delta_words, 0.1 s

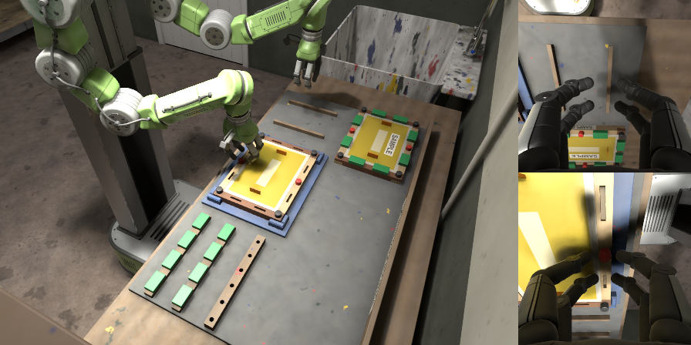R -41 751 790, 6 99 12, -89 0 45, 31, tips 18 -24 145, 18 23 145, -18 17 146, -18 -17 146. L 160 683 1077, 0 100 0, 45 0 89, 30, tips 18 23 146, 18 -23 146, -18 -23 147, -18 23 147. Base. Camera 813, 0 72 69, 100 0 0

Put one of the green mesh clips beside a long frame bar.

R left 2 up 13 near 7 open 10t500496501i500505501m500510500r500490500 L right 0 open 1t500501500i500499500m500500500r500500500 B500500500
